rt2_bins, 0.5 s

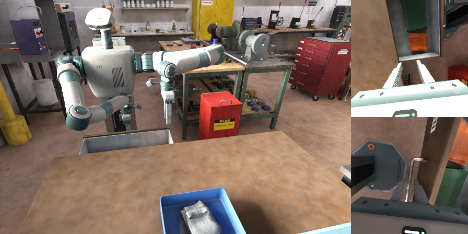R 237 71 723, 13 -1 -99, 99 0 13, 30. L 486 292 970, 0 0 -100, -100 0 0, 50. Base. Camera 1407 146 1499, -86 17 -49, 20 98 0

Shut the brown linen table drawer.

0 128 128 128 128 128 128 255 128 128 129 128 128 128 155 128 128 128
